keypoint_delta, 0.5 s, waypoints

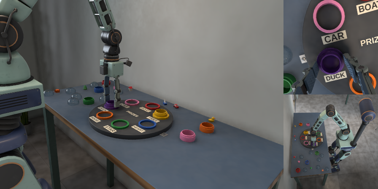R -123 362 945, 0 100 1, 68 1 -73, 64. Base. Camera 412, 1 33 94, 100 -4 0

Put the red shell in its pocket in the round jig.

R498481510500499500500499500 B500500500
